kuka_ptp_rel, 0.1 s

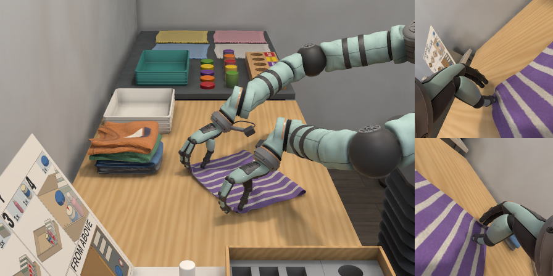R joints 80 37 -74 68 57 -40 54, 702 -65 22, 22 9 -97, 89 40 24, 31, tips 12 18 104, 18 61 105, 3 61 106. L joints 81 41 -81 93 65 -110 144, 612 150 22, 20 12 -97, -82 -52 -24, 30, tips 12 -18 104, 18 -61 105, 4 -61 105. Torso joints 189. Base. Camera 665 1244 662, 0 -92 -40, -100 -1 0

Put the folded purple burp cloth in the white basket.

R: PTP_REL {A1 0.19, A2 -0.66, A3 0.01, A4 -1.35, A5 0.12, A6 0.82, A7 -0.83}
R: GRIP(32.1)
L: PTP_REL {A1 0.10, A2 -0.14, A3 0.04, A4 -0.85, A5 -0.33, A6 0.67, A7 -0.85}
L: GRIP(31.4)
